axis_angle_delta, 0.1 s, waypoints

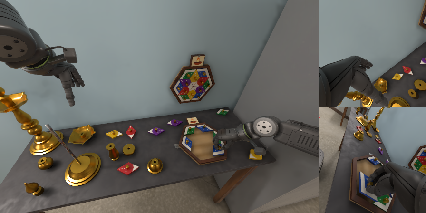R 385 -355 51, 0 0 -100, 63 77 0, 6, tips 13 30 105, 20 50 106, 5 48 105, -8 34 51, -18 34 46. L 503 139 342, 0 -1 -100, -100 1 0, 81, tips 13 10 103, 18 -89 104, 3 -90 105, -11 -90 102, -24 -88 86. Base. Camera 141 -26 552, 74 -17 -65, -23 -97 0

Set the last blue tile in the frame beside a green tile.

right position: -0.1 -0.1 -0.5; rotation: -0.57 0.82 0.08 0.2; gripper: 0.0; thumb: 0.1 0.4 -0.1; index: 0.0 -0.2 -0.1; middle: 0.0 0.0 0.0; ring: 0.0 0.0 0.0; little: 0.0 0.0 0.0
left position: 0.0 0.0 0.0; rotation: 0.63 0.11 0.77 0.7
base: 0.0 0.0 0.0
